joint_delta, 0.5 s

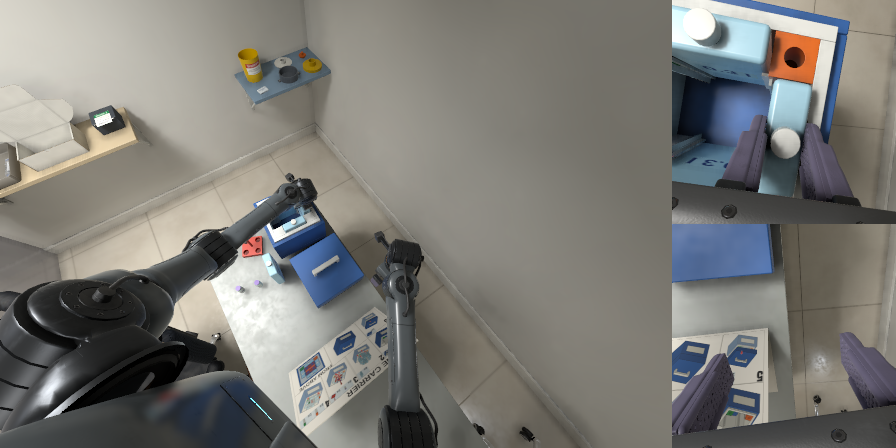R joints 14 -10 -32 79 8 -95 128, 461 20 292, 1 3 -100, 97 -24 1, 94. L joints 19 25 -14 58 -17 -65 -90, 531 461 189, 14 34 -93, 92 -40 0, 32. Torso joints 742. Base. Camera 208 37 1073, 34 26 -91, 61 -80 0

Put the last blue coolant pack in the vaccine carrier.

L499501503505497496501512 B500500500
